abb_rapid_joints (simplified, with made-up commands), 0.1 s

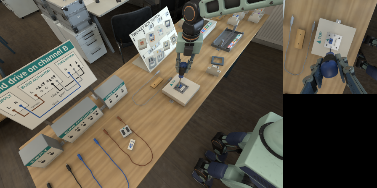R joints -15 18 -23 101 7 60 48, 501 -37 239, 3 -2 -100, -85 -52 -2, 31. Torso joints 406. Base. Camera 284 413 743, 45 -34 -83, -72 -68 -12
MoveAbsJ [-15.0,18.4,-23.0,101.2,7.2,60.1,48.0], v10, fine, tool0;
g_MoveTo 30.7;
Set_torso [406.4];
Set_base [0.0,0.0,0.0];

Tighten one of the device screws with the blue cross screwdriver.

MoveAbsJ [-10.0,17.5,-17.6,101.0,6.3,60.4,19.6], v300, fine, tool0;
g_MoveTo 25.2;
Set_base [0.0,-0.1,0.0];
